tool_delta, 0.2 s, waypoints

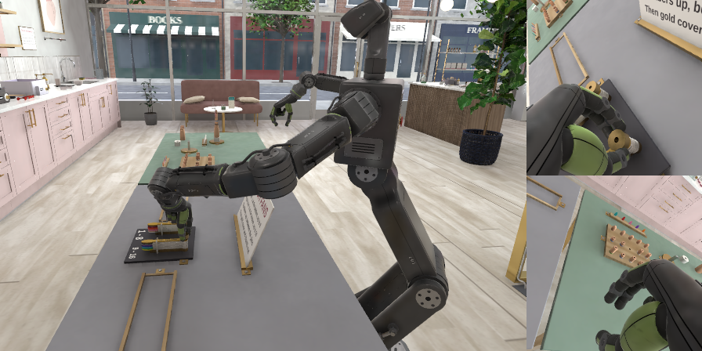R 89 294 1624, 0 100 1, -98 -1 17, 33, tips 15 23 124, 24 70 126, 6 71 125, -10 40 66, -22 39 60. L -222 500 932, 0 100 0, -1 0 -100, 16, tips 15 -32 124, 24 -63 125, 6 -62 125, -10 -43 56, -22 -42 51. Base. Camera 561, 1 32 95, 100 -2 0

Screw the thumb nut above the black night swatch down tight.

R500500500t500499500i500500500m500499500r500500500l500500500 L501499501500500555485t501485495i498508497m499508497r499499500l500500500 B500500500
